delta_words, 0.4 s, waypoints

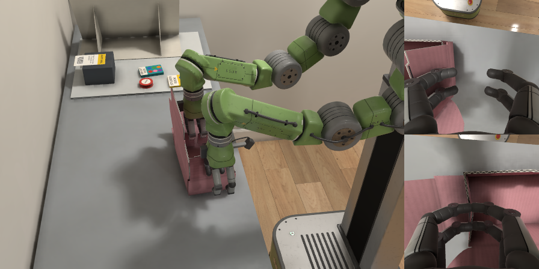R -19 937 1144, 3 100 1, 22 0 -98, 0, tips 19 -5 128, 18 5 130, -18 7 129, -18 -5 126. L 45 898 892, 0 100 0, 23 0 -97, 48, tips 18 32 131, 18 -32 131, -18 -32 131, -18 32 131. Base. Camera 987, 0 63 77, 100 0 0

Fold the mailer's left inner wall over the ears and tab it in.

R right 2 down 10 away 1 tipright 1t500513491i500477482m500477483r500520487 L left 10 down 2 away 41 tipnear 4 tipright 1 open 5t500502503i500497503m500497504r500503503 B500500500
